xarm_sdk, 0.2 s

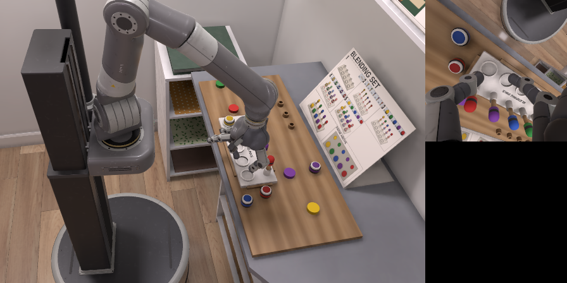R 445 -117 108, -2 4 -100, -63 77 5, 44, tips 0 -35 176, 30 124 157, 0 33 178, -30 125 157. Base. Camera 179 -943 1098, 13 67 -73, 99 -12 7
arm.set_servo_cartesian([445.4, -117.3, 107.9, 177.4, 0.4, -140.9])
arm.set_gripper_position(246)
arm.move_thumb(0.0, -34.6, 175.6)
arm.move_index(30.3, 124.5, 157.1)
arm.move_middle(0.0, 32.8, 178.2)
arm.move_ring(-30.3, 124.7, 157.1)
base.move(0.0, 0.0, 0.0)

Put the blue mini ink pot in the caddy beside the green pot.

arm.set_servo_cartesian([446.3, -166.9, 105.9, 177.7, 0.1, -141.0])
arm.move_thumb(0.0, -35.1, 175.6)
arm.move_index(30.3, 125.0, 157.1)
arm.move_middle(0.0, 32.3, 178.1)
arm.move_ring(-30.3, 124.6, 157.2)
